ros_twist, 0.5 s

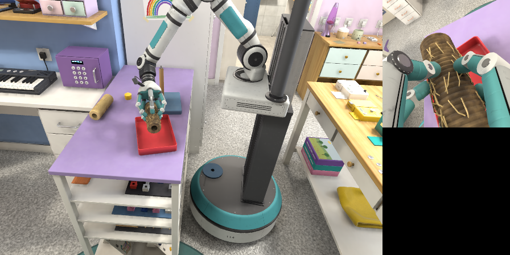R 439 331 925, -34 77 -53, 21 -49 -85, 59, tips 0 -25 143, 27 -9 147, 27 35 146, -27 34 146, -26 -8 147. Base. Camera 132 1165 1505, 13 -80 -59, -98 -20 4

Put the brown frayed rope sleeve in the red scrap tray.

twist: {linear: {x: -0.007, y: -0.012, z: -0.112}, angular: {x: 0.00, y: 0.00, z: 0.02}}
gripper: {position: 0.044}
thumb: {thumb_x: 0.000, thumb_y: -0.002, thumb_z: 0.002}
index: {index_x: 0.000, index_y: 0.000, index_z: 0.000}
middle: {middle_x: 0.000, middle_y: 0.000, middle_z: 0.000}
ring: {ring_x: 0.002, ring_y: 0.000, ring_z: 0.000}
little: {little_x: 0.000, little_y: 0.001, little_z: -0.002}
cmd_vel: {linear: {x: 0.000, y: 0.000}, angular: {z: 0.000}}
